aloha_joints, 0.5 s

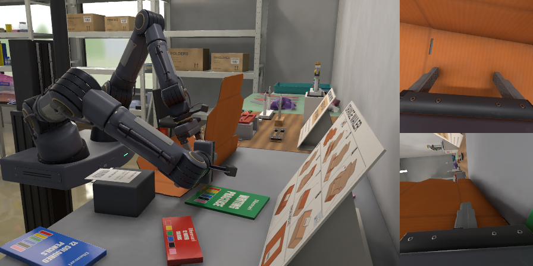R joints 29 64 23 66 38 77 -33, 579 -126 890, -1 99 -15, 0 -15 -99, 0. L joints -36 42 -12 111 -56 24 75, 481 36 838, 41 0 -91, -1 -100 0, 110. Torso joints 456. Base. Camera 838 -1050 1195, -30 92 -24, 95 31 1
[-0.632, 0.735, -0.212, 1.938, -0.985, 0.414, 1.305, 1.00, 0.511, 1.111, 0.404, 1.149, 0.670, 1.344, -0.569, 0.00, 0.456, 0.000, 0.000, 0.000]

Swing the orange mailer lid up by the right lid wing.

[-0.635, 0.755, -0.222, 1.933, -0.991, 0.403, 1.319, 1.00, 0.405, 1.338, 0.404, 0.683, 0.666, 1.517, -0.415, 0.00, 0.456, 0.000, 0.000, 0.000]
